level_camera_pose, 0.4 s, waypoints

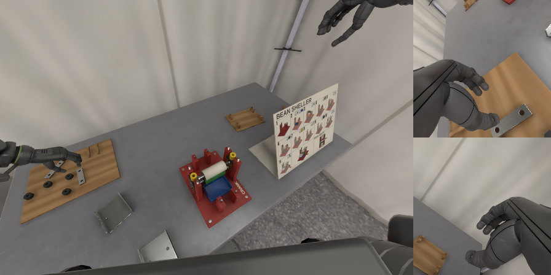R 315 110 433, -12 96 27, -41 -29 86, 35, tips 12 15 104, 18 63 105, 3 63 105, -11 64 102, -23 65 92. L -533 500 268, 1 100 0, -79 1 -61, 37, tips 13 -14 105, 20 -64 106, 6 -64 105, -9 -34 55, -18 -33 50. Base. Camera 1336, 0 77 64, 100 0 0
R579527358488596527459471586035t500500500i500500500m500500500r500500500l500500500 L367625317501600500421501439037t500500500i500500500m500500500r500500500l500500500 B500500500

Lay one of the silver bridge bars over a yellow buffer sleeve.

Rr500501500 L363644317499600499421499438037r500500499
